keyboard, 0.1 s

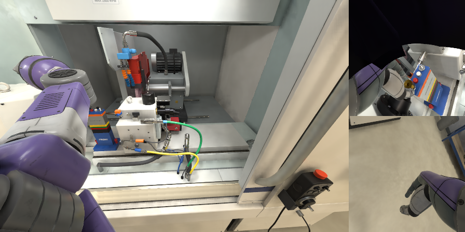R 329 816 -272, -32 88 -36, 90 39 16, 13, tips 14 27 125, 15 67 125, 6 43 74, -10 40 66. L -460 272 541, 0 100 1, -53 0 -85, 11, tips 17 -28 125, 15 -65 125, 7 -45 63, -10 -42 56. Base. Head 37 31. Camera 1455, 0 52 85, 100 0 0

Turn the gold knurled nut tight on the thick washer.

R> x1 L> s1 q2 x11 thumb 1 6 2 index 0 -5 2
